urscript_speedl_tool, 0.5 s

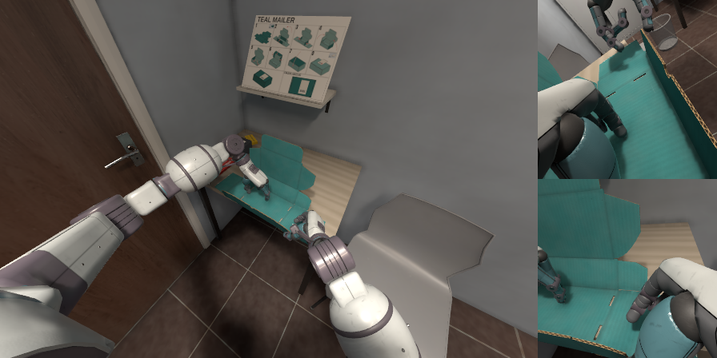R 88 586 358, -49 79 36, 59 0 81, 32, tips 21 21 153, 21 94 155, 9 54 92. L -51 623 554, 3 100 4, -88 1 47, 49, tips 22 -10 153, 22 -104 154, 9 -54 91. Base. Head 18 44. Camera 1425, 0 69 73, 100 0 0

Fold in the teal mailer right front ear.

speedl(in_tool([0.016, 0.055, 0.030, 0.00, 0.06, 0.00]), a=5) # right
rq_move(185) # right
set_thumb([0.000, 0.000, 0.000]) # right
set_index([0.000, 0.000, 0.000]) # right
set_middle([0.000, 0.000, 0.000]) # right
speedl(in_tool([0.000, 0.000, 0.000, 0.00, 0.00, 0.00]), a=5) # left
rq_move(154) # left
set_thumb([0.000, 0.000, 0.000]) # left
set_index([0.000, 0.000, 0.000]) # left
set_middle([0.000, 0.000, 0.000]) # left
set_base([0.000, 0.000, 0.000])
set_head([0.00, 0.00])
